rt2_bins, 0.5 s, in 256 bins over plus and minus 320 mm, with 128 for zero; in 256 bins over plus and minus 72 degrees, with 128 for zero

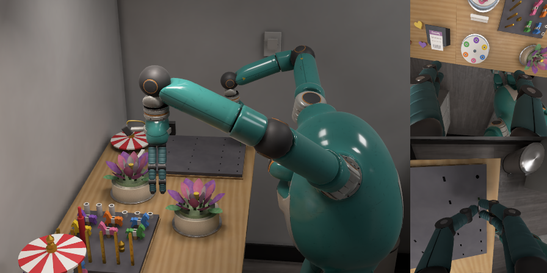R 267 -563 81, -16 1 -99, -98 10 16, 0, tips 0 -9 146, 12 8 147, -12 8 147. L 489 375 440, 0 1 -100, 0 -100 -1, 126, tips 0 75 145, 12 -74 147, -12 -74 147. Base. Camera 344 1600 1148, 2 -89 -45, -100 -2 -2

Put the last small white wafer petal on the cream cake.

0 128 128 144 128 128 128 254 128 128 128 128 128 128 128 128 128 128 128 128 128 128 128 0 128 128 128 128 128 128 128 128 128 128 128 128
